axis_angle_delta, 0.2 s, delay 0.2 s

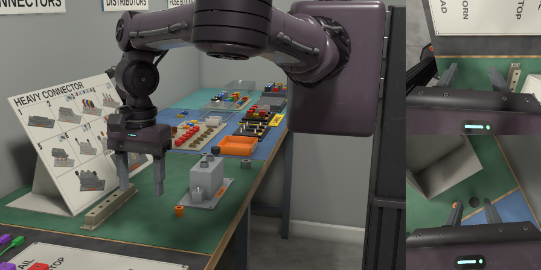R 681 -256 99, 12 24 -96, 89 -45 0, 41. L 371 322 132, 0 0 -100, 100 -9 0, 63. Base. Camera 11 1108 464, 28 -92 -26, -96 -29 0

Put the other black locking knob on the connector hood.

right position: 0.1 -0.2 -3.3; rotation: 0.18 0.05 -0.98 1.6
left position: 0.0 0.0 0.0
